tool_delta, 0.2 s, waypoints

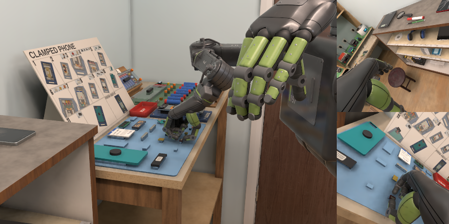R 39 379 960, 0 100 -1, -95 0 31, 4, tips 17 33 106, 18 61 108, 6 44 74, -10 40 66, -22 39 59. L 126 111 427, 0 100 0, 81 0 59, 96, tips 15 12 123, 21 -106 124, 4 -106 125, -13 -107 122, -28 -104 102. Base. Camera 388, 0 29 96, 100 -1 0

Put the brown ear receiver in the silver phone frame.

R500500500500500500499t500502500i500497500m499500500r500500500l500500500 L500500500
